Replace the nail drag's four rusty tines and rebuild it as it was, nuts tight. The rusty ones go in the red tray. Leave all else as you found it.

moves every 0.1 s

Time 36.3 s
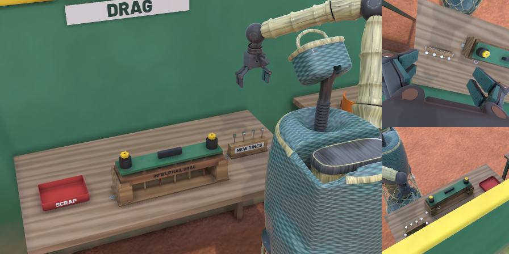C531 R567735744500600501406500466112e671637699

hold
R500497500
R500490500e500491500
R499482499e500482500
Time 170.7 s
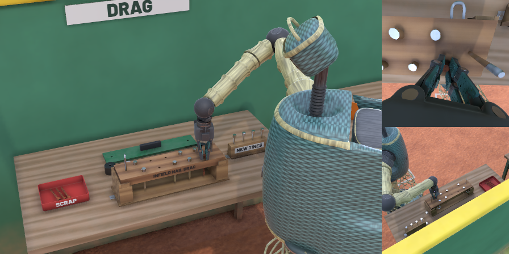C531 R512803705500600500599500511013e597698775

R500481499e508499500
R500466499e515498501
R500453499
R500443499
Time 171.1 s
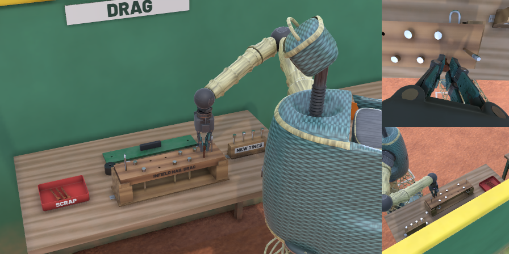C531 R512789705500600500599500511013e603696775

R500439499
R500438499e514487497
R498438499e509485496
R489440497502499500500e497475493
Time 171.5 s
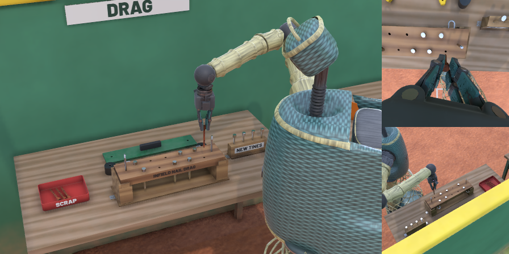C531 R512762705499600500599501511013e610690773

R477444494504497502500
R459460488507495504500
R444479484509494506500
R435493482510494506500e438460473
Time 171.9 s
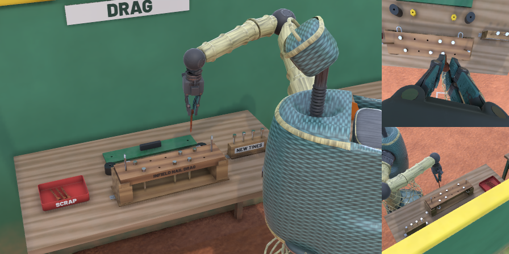C531 R495745701494599509598505518013e595672766

R433499482510494507500e436468471
R434501482511493508500e438473468
R435501482511493508500e442477466
R435501482511494507500e442482463
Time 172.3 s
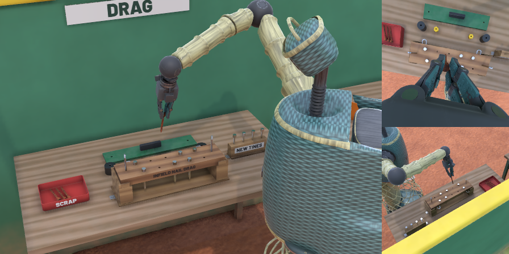C531 R466744694483596524596510528013e567659752

R434502483512494507500e443487462
R434507483512493507500e444492460
R436513483512493507500e445497459
R438518483513494506500e445503458
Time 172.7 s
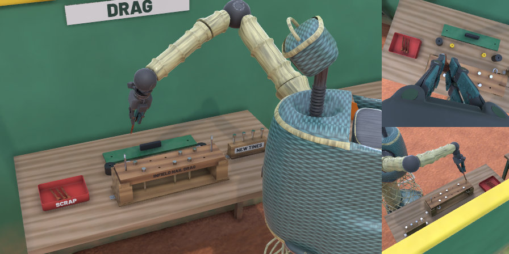C531 R438747687473588539592511538013e542655734

R439523483513494506500e445509456
R440529484513493506500e448514456
R443533485513494506500e450519456
R444535485513494505500e451524455
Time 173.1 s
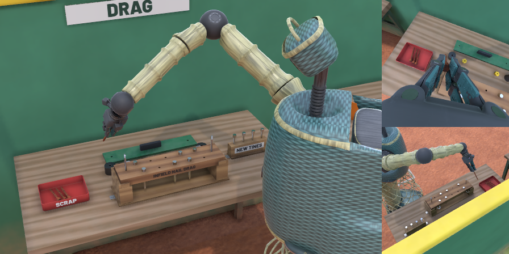C531 R411758681463577552587509548013e518661715

R445537485513494505500e453529454
R446538485513495505500e456534453
R448540486513495505500e458539452
R454546487512496505500e462545456
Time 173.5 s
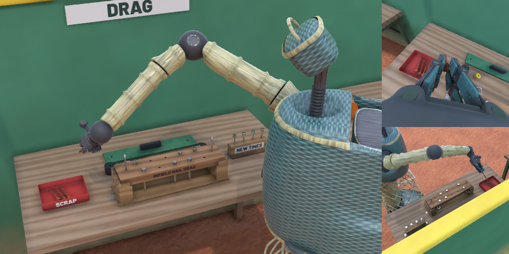C531 R387775675455564563583504555013e499676694

R462553489511496504500e467549460
R473557492509497504500e474549467
R484555495507498504500e481546476
R493542498504498503500e488533485
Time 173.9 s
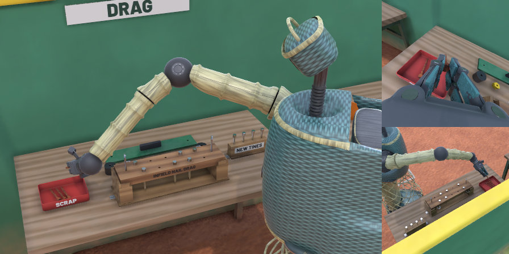C531 R374798671451552570582500558013e486697680

R498527499502499501500e494520492
R501513500e497511498
hold
hold
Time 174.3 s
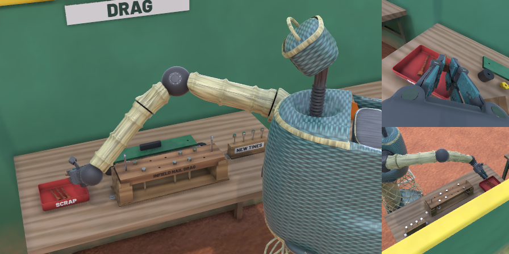C531 R374805671449550570581500559013e485702678

R500500500
R500501500
R500510500
R500520500
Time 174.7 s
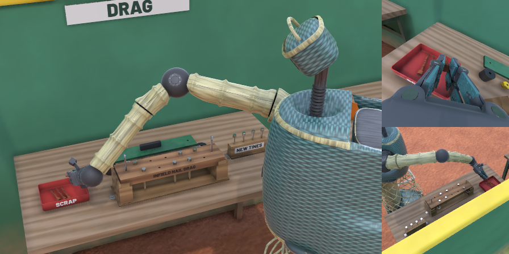C531 R374808671450551570581500559013e484704677

R500528499e496521495
R500532499e496525496
R501529500e496523496
R500521500500500501522e498517497
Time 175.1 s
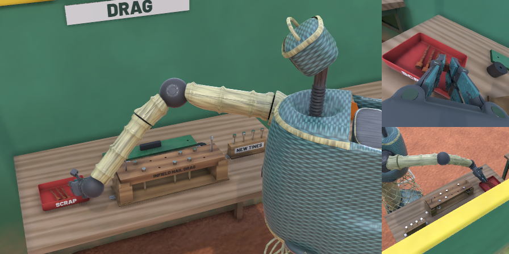C531 R374821671450550570581500558013e483713675

R501511499
hold
hold
hold
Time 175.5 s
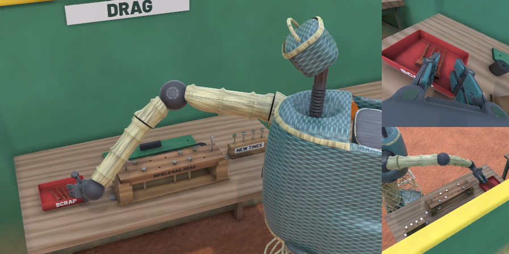C531 R374823671449550570581500558035e482716675

hold
R500500500
hold
hold
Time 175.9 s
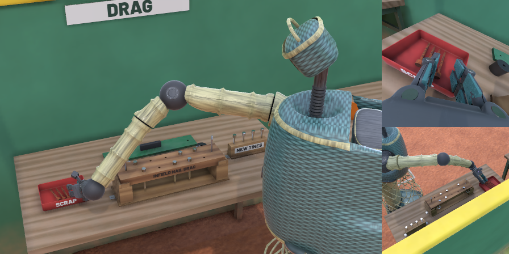C531 R374823671449550570581500558035e482716675

R500491500499501501500
R501480500497502502500
R504463501493504503500e507470516
R510451503489506503500e512460527
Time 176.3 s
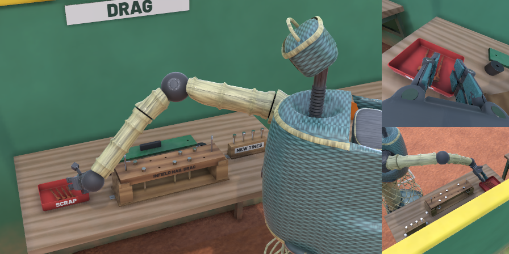C531 R375811671450554568583508555035e484708678

R521445507485508502500e521451540
R533447510481509500500e528451551
R540450512478510497500e535455557
R544453514478510496500e539462558
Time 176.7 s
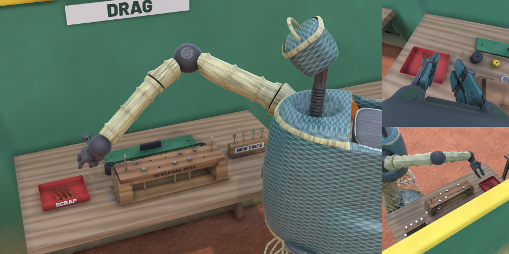C531 R390789675459572556590521538035e496687698

R548459517479511496500e542469558
R551465520480512496500e544476556
R555475523483513497500e546483554
R558483526486513498500e547489552
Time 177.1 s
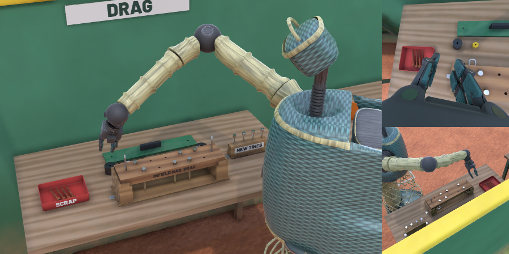C531 R413775684470587540595526515035e515676723

R559491529488513498500e548493549
R559498531490514499500e549498546
R559501531491514500500e551501544
R559501531492513499500e554504543
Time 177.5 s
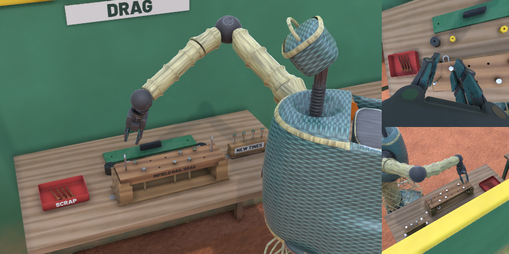C531 R439774697476592531596528492035e538674744

R560501532492513499500e556507540
R560502532492514499500e559509538
R560502531492514499500e561513535
R559502531493514499500e564517533
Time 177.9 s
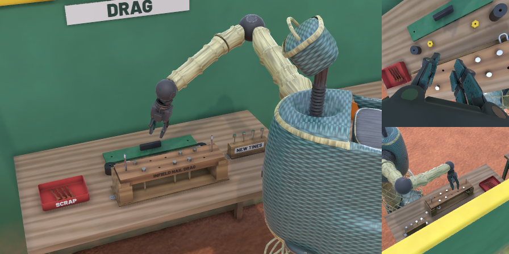C531 R465774711481595524592526470035e564678761

R559501531493513498500e567521530
R559501531493513498500e569526526
R558502530494514498500e570531523
R557502529494514497500e570537519
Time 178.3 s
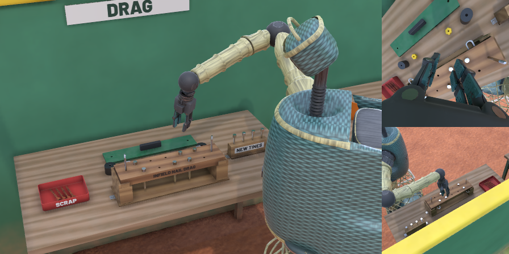C531 R491775724486598517584521450035e595690773

R554501528494513497500
R551502527495512497500
R549501526496511497500
R548501525496511497500
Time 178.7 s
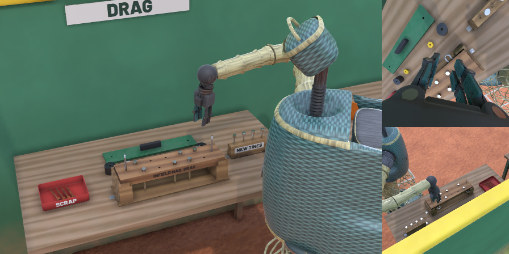C531 R513775736491599511574514435035e625710777

R548501524496512497500
R548502525496512497500
R548502525496512497500e551558485
R550509526496513496500
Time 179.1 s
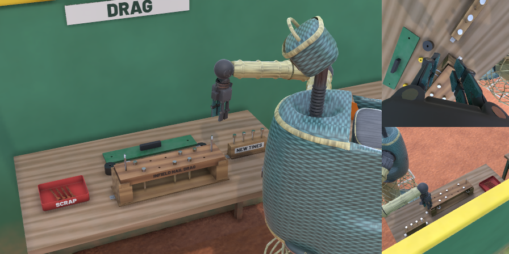C531 R534776746495600505562507422035e649737772

R553520527496516496500
R543533522497517497500
R529546515498517497500
R514543508499513498500e517516486
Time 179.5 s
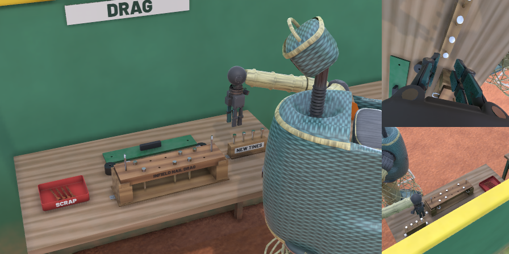C531 R550792755499600500541500409035e667756761

R505529502500507498500e508509493
R501514499501503499500
R500506498501502500500
R500503498500501500500
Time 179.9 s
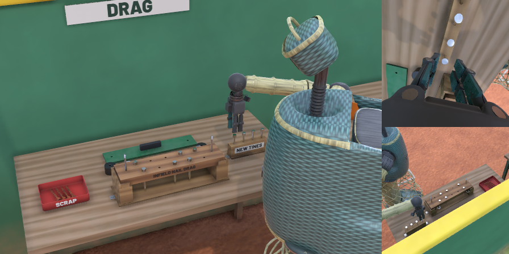C531 R551798755500600500536500407035e669759759

hold
hold
hold
hold
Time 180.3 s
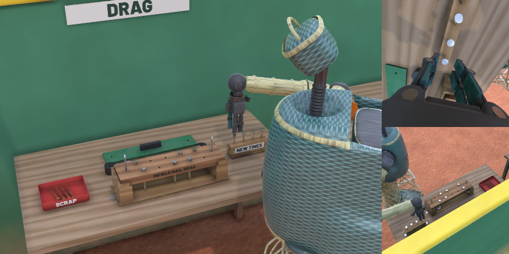C531 R551799755500600500536500407035e670759759

hold
R500501500
R500509501
R500517500
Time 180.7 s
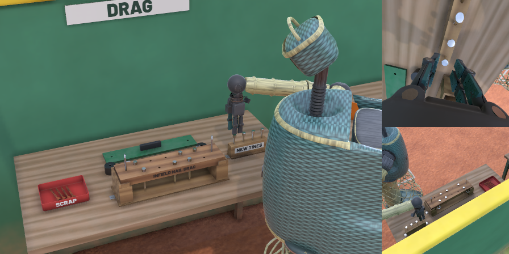C531 R551801755500600500536500407035e670759759

R500518500
R500515500
R500509500
R500505499
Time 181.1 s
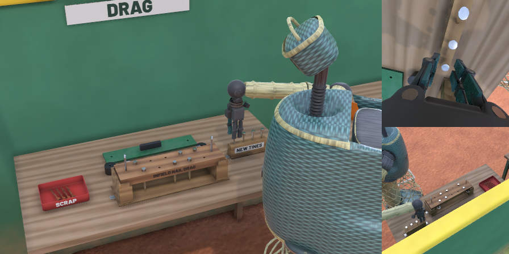C531 R551807755500600500536500407035e670758759

hold
hold
R500499500500500500464
hold
hold
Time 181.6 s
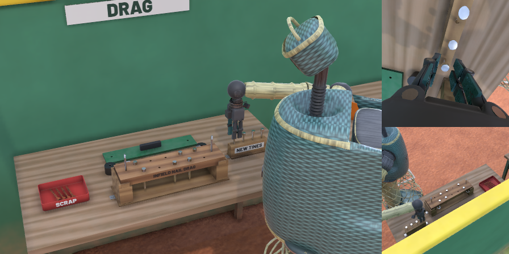C531 R551808755500600500536500407023e671758759

hold
hold
hold
hold
hold
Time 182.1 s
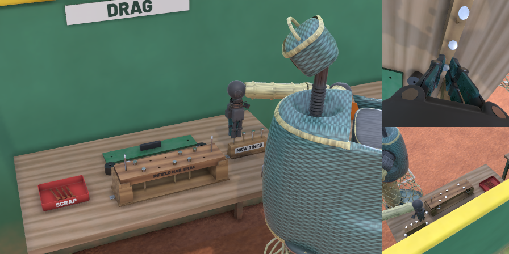C531 R551808755500600500536500407013e671758759

R500489499e499503500
R500476499e497502501
R500457499e494497504
R499439499e489492508
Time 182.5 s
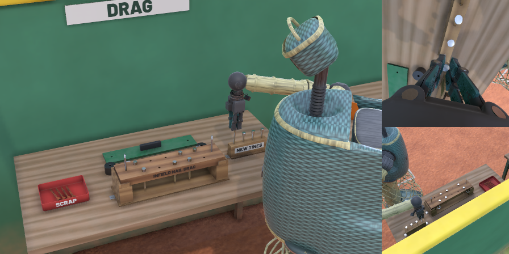C531 R551794755500600500536500407013e670759759

R499430499e485489511
R499429499e483480514
R495434494e482467517
R489442486e477463518
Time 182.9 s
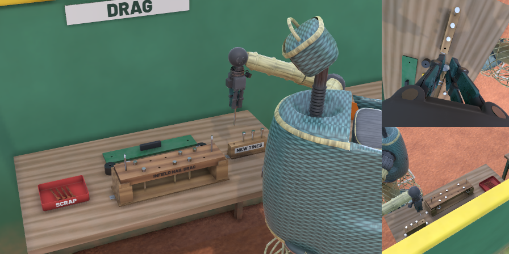C531 R550764754499600500536500407013e663750765

R479456472
R470471460
R465485453
R463495450
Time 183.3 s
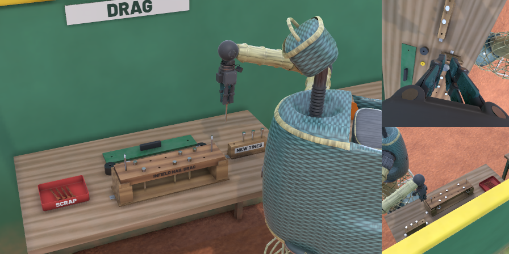C531 R536753737500600501536500407013e647732773

R463499449
R463500450
R462502450e447446503
R463506451e445449499
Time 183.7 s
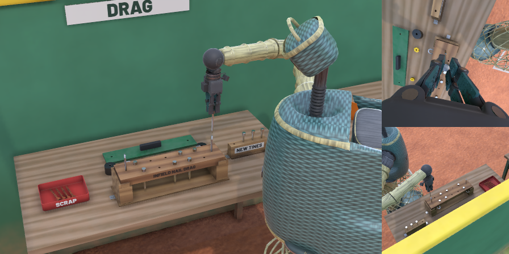C531 R520754715501600501536500407013e625709776

R471521460
R480539471
R490546486
R497544496
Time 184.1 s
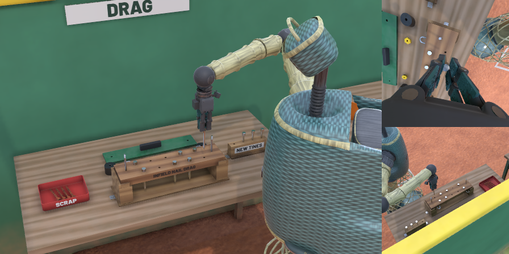C531 R512770705500600500536500407013e608699776

R500533499
R500521499
R500514499e498507501
R500511499
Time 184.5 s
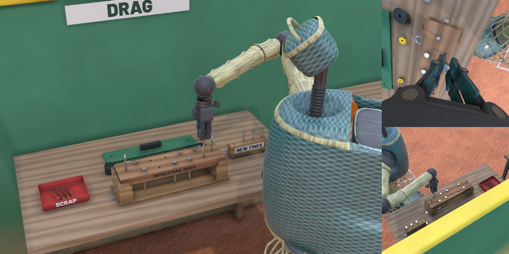C531 R512779705500600500536500407013e607703776

R501507500
hold
hold
hold
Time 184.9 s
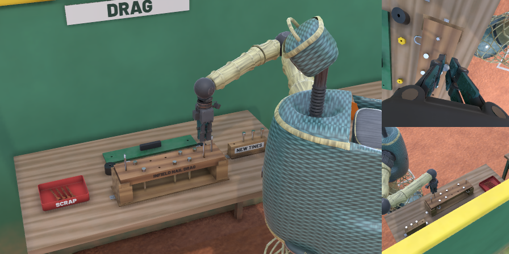C531 R512780705500600500536500407013e607703776

R500507499
R500516499
R499528499
R499537499
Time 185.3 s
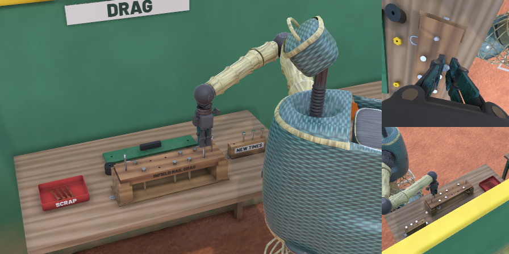C531 R512790705500600500536500407013e605704777

R500537500
R500531500e494510502
R500521499
R500514499500500500522
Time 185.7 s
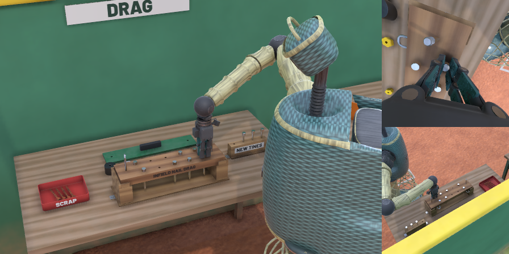C531 R512802705500600500536500407013e601708777

R500506499
R500502500
hold
hold
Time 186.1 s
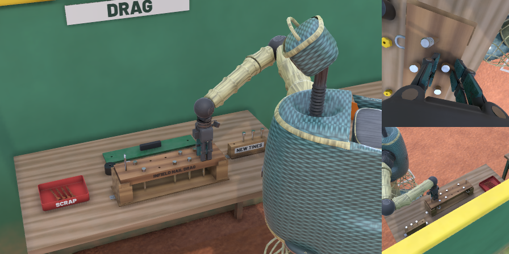C531 R512804705500600500536500407035e600708777

hold
R500488499
R500473499
R500454499
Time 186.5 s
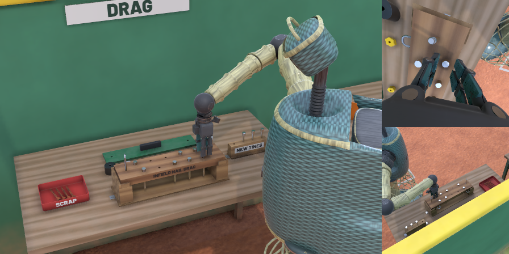C531 R512795705500600500536500407035e602707777

R501441501e517490499
R511445511e532502501
R522459524
R532479535
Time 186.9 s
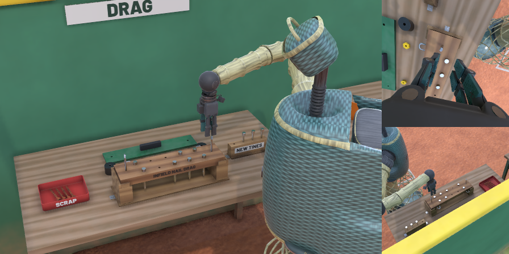C531 R519774712499600500536500407035e617708777

R537494541
R539500543
R540501543
R541501544
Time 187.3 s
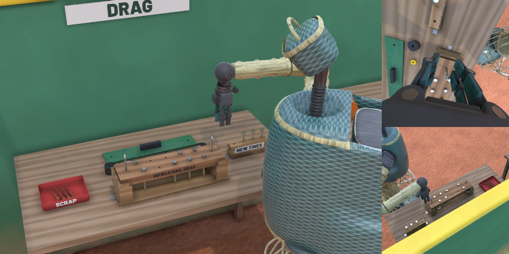C531 R536774731499600499536499407035e645730774

R541500545
R541502545
R541504544
R538516541
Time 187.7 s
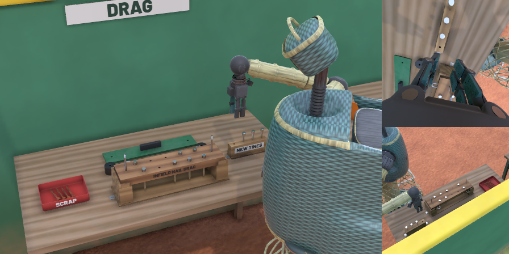C531 R554775751499600499536499407035e666753763

R533531535
R522542524
R511547512501500500500
R504539504e514499491
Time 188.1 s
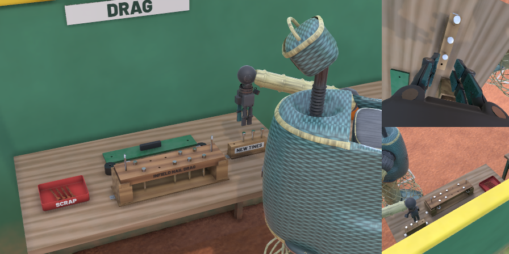C531 R562794760500600499536499407035e678763753

R502523500e509487498
R500511499e505487501
R500506499
hold
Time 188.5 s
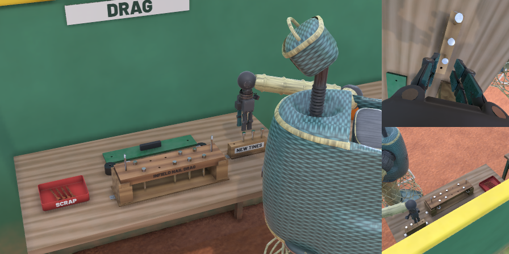C531 R562799760500600500536500407035e681759752

hold
hold
R499509499
R499518499
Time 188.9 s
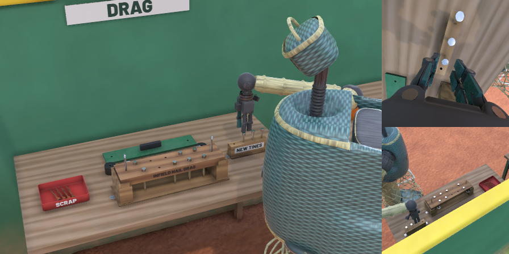C531 R562801760500600500536500407035e681759752

R500519500
R500515500
R500509499
R500504499
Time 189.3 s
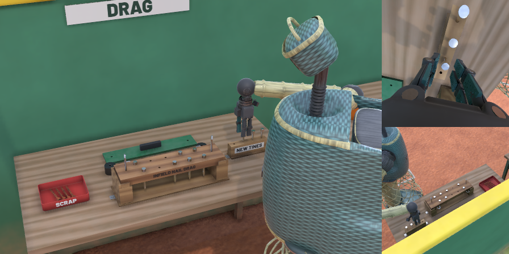C531 R562807760500600500536500407035e682758752

R500502499
hold
hold
R500499499500500500464
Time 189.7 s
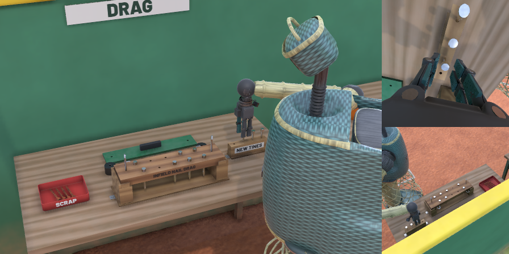C531 R562808760500600500536500407035e682758752

hold
hold
hold
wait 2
R499491500
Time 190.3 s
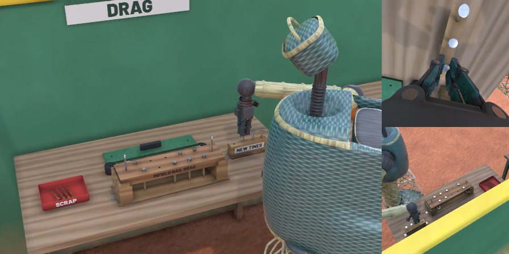C531 R562808760500600500536500407013e682758752

R499481500e496501502
R500465499e495500503
R500451499e493498505
R500441499e488495509
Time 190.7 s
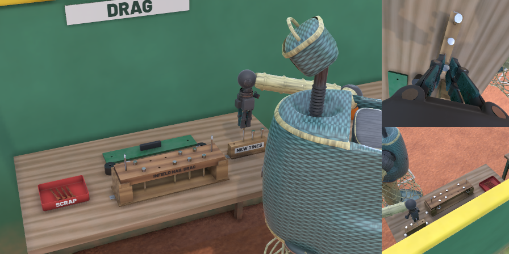C531 R562793760499600500536500407013e680758753

R497439498e483491513
R487442492500500499500e473481521
R474448485e465472527
R458468476
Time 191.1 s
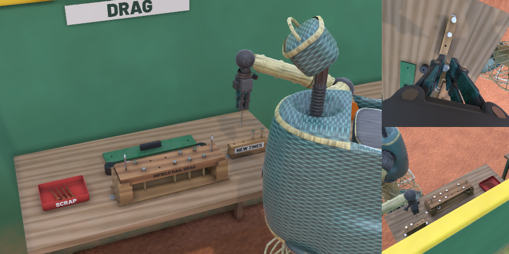C531 R557768756500600500536500407013e669751761

R447487468
R442497464
R441499464
R441500465
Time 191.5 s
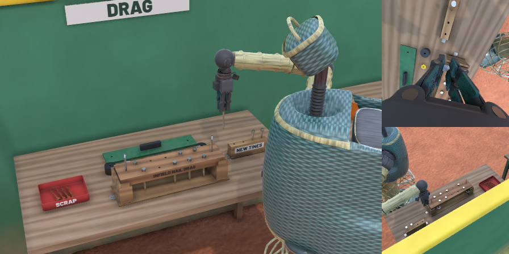C531 R532765742501600500536500407013e645729773

R442501465
R442500464
R441500464
R441500465e428462496
